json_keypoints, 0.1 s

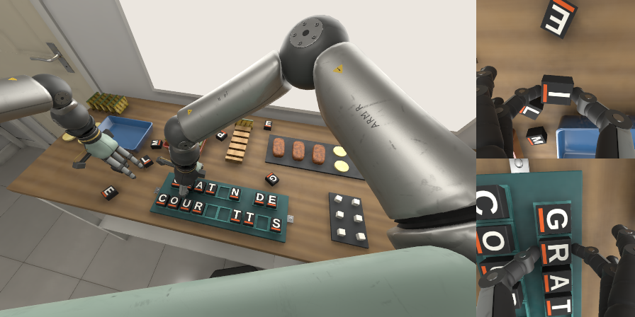R 475 125 35, 14 16 -98, 94 -33 8, 38, tips 0 -29 145, 23 78 145, 0 27 147, -23 77 145. L 568 374 65, -2 -3 -100, 45 89 -4, 35, tips 0 28 145, 23 -81 144, 0 -24 146, -23 -80 144. Base. Camera 128 -6 640, 58 -8 -81, -13 -99 0
{"right": {"points": [457.4, 105.8, 152.5, 447.0, 134.6, 32.9, 502.0, 115.5, 37.8], "thumb": [0.0, -28.9, 144.5], "index": [23.0, 78.2, 144.6], "middle": [0.0, 27.2, 146.7], "ring": [-23.0, 77.4, 145.1]}, "left": {"points": [569.7, 378.4, 185.0, 579.8, 398.7, 64.0, 555.3, 349.8, 66.1], "thumb": [0.0, 28.4, 144.5], "index": [23.0, -81.1, 143.9], "middle": [0.0, -23.9, 146.1], "ring": [-23.0, -79.8, 144.4]}, "base": [0.0, 0.0, 0.000]}

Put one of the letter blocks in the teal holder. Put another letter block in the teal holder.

{"right": {"points": [458.2, 105.8, 156.6, 444.6, 135.8, 36.6, 506.4, 114.3, 42.2], "thumb": [0.0, -34.9, 144.5], "index": [23.0, 80.2, 143.6], "middle": [0.0, 32.2, 146.7], "ring": [-23.0, 79.4, 144.1]}, "left": {"points": [562.1, 355.3, 216.8, 570.1, 369.2, 96.2, 549.2, 335.4, 97.5], "thumb": [0.0, 18.4, 142.5], "index": [23.0, -79.8, 144.6], "middle": [0.0, -9.9, 142.1], "ring": [-23.0, -78.8, 144.9]}, "base": [0.2, -0.2, 0.000]}
